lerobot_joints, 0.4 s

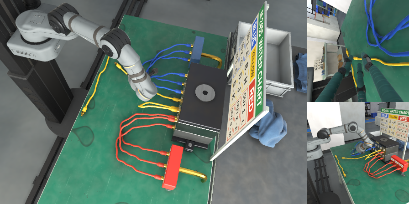R joints -4 27 73 76 -121 -97 -102, 492 52 90, -42 70 -57, 89 20 -41, 33. Torso joints 834. Base. Camera 717 -647 1081, -6 48 -88, 97 23 6
{"j1.pos": -4.4, "j2.pos": 27.1, "j3.pos": 73.0, "j4.pos": 76.3, "j5.pos": -121.0, "j6.pos": -97.3, "j7.pos": -102.4, "grip.pos": 26, "t1.pos": 833.8, "forward.pos": 0.0, "left.pos": 0.0, "turn_left.pos": 0.0}

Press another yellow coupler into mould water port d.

{"j1.pos": -6.2, "j2.pos": 21.1, "j3.pos": 77.0, "j4.pos": 71.4, "j5.pos": -126.5, "j6.pos": -101.0, "j7.pos": -104.7, "grip.pos": 26, "t1.pos": 833.8, "forward.pos": 0.0, "left.pos": 0.0, "turn_left.pos": 0.0}
